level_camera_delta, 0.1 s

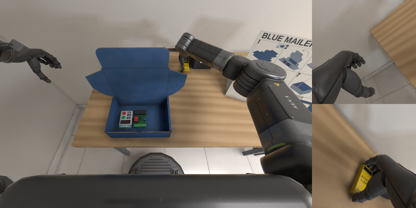R 175 475 589, 24 97 -3, 12 0 99, 87, tips 16 -4 125, 20 99 126, 4 97 125, -12 94 121, -27 95 107. L -449 341 373, 0 100 0, 0 0 -100, 73, tips 15 -3 124, 21 -91 126, 4 -91 125, -12 -91 122, -27 -92 108. Base. Head 0 55. Camera 1354, 0 85 53, 100 0 0

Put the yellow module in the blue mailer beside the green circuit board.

R500496500500500500485t500512502i500496501m500491500r500499500l500500501 L500500500500500500501t500500500i500500500m500500500r500500500l500500500
